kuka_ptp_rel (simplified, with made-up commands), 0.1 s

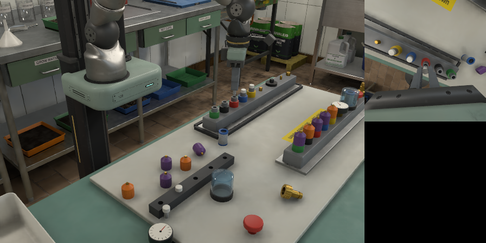R joints -8 25 7 104 -4 50 -14, 524 113 125, 0 0 -100, 50 -87 0, 14. Torso joints 530. Camera 1079 -722 542, -59 65 -48, 74 68 0

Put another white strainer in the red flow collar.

PTP_REL {A1 -0.04, A2 0.11, A3 -0.01, A4 0.14, A5 -0.02, A6 -0.25, A7 0.05}
GRIP(0.0)
